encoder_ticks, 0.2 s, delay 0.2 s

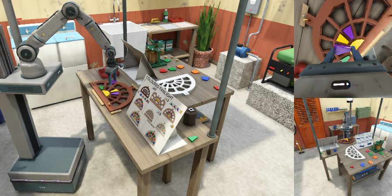R joints -15 45 -2 102 3 32 35, 567 115 108, 1 0 -100, -41 -91 0, 53. Torso joints 615. Base. Camera 819 -1338 870, 0 85 -53, 100 1 3
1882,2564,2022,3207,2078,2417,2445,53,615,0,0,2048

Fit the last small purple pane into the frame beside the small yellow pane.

1829,2622,2000,3221,2123,2350,2550,42,615,0,0,2048
